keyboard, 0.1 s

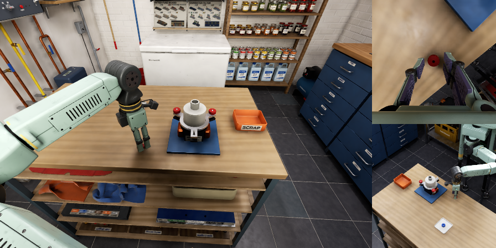R -163 434 416, 0 100 0, 61 0 -80, 42. Base. Camera 474, 0 65 76, 100 0 0

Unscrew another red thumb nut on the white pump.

> d7 r12 w2 e7 x10
